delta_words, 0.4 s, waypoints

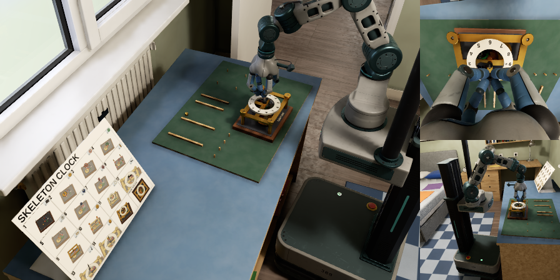R 196 990 1288, 0 100 0, -95 0 -31, 12, tips 0 -15 157, 16 0 157, 0 16 157, -16 0 157. Base. Camera 1139, 0 70 72, 100 0 0

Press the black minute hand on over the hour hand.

R right 14 down 17 near 5 ccw 1 close 12t500503498i496500498m500496498r505500498 B500500500
